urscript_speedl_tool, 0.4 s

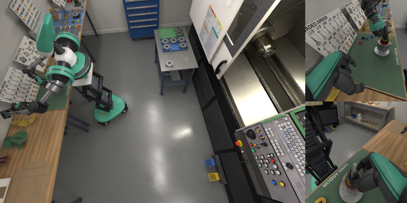R -1205 1209 816, 45 86 22, 44 -1 -90, 7, tips 16 32 124, 16 61 125, 6 45 62, -11 43 56, -22 41 51. L -1257 1159 514, 37 87 33, 67 -1 -74, 35, tips 15 -13 125, 15 -81 125, 7 -44 74, -10 -41 66, -21 -39 60. Base. Camera 1361, -2 90 43, 100 2 0

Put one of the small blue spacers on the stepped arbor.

speedl(in_tool([0.000, 0.000, 0.000, 0.00, 0.00, 0.00]), a=5) # right
rq_move(186) # right
set_thumb([-0.004, -0.066, 0.010]) # right
set_index([-0.007, 0.069, 0.010]) # right
set_middle([0.000, -0.003, 0.022]) # right
set_ring([0.003, -0.006, 0.018]) # right
set_little([0.002, -0.005, 0.017]) # right
speedl(in_tool([0.000, 0.000, 0.000, 0.00, 0.00, 0.00]), a=5) # left
rq_move(164) # left
set_thumb([0.000, 0.000, 0.000]) # left
set_index([0.000, 0.000, 0.000]) # left
set_middle([0.000, 0.000, 0.000]) # left
set_ring([0.000, 0.000, 0.000]) # left
set_little([0.000, 0.000, 0.000]) # left
set_base([0.000, 0.000, 0.000])
